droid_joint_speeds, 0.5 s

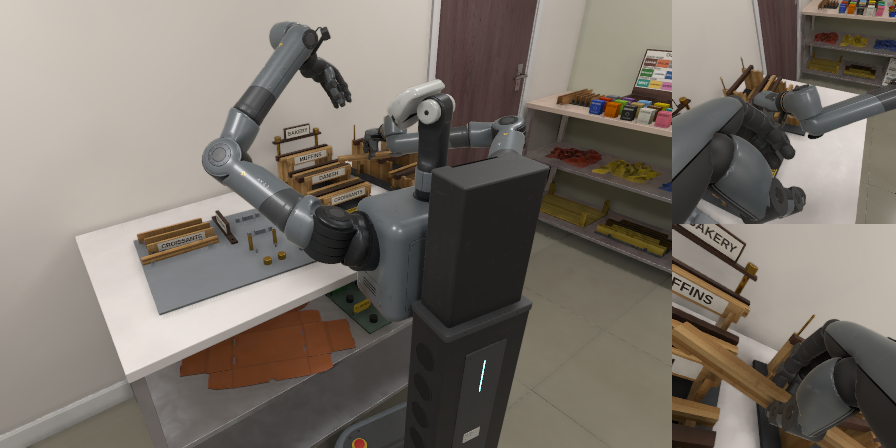R joints 88 75 -88 104 44 -51 82, 724 -235 171, 34 0 -94, 93 -15 34, 11, tips 17 33 123, 25 61 124, 6 61 125, -14 60 121. L joints 99 56 -37 93 119 -89 47, 466 -4 447, -40 -34 -85, -76 64 10, 29, tips 17 -24 123, 26 -70 125, 6 -70 124, -15 -70 121. Torso joints 509. Base. Camera -630 528 728, 80 -36 -48, -43 -90 -3

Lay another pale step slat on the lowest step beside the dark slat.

[-0.19, 0.42, -0.02, -0.04, 0.27, 0.75, -0.65, 1.00, 0.000, 0.000, 0.000, 0.000, 0.000, 0.000, 0.000, 0.000, 0.000, 0.000, 0.000, 0.000, 0.00, 0.00, 0.00, 0.00, 0.00, 0.00, 0.00, 0.70, 0.000, 0.000, 0.000, 0.000, 0.000, 0.000, 0.000, 0.000, 0.000, 0.000, 0.000, 0.000, 0.000, 0.000, 0.000, 0.000]
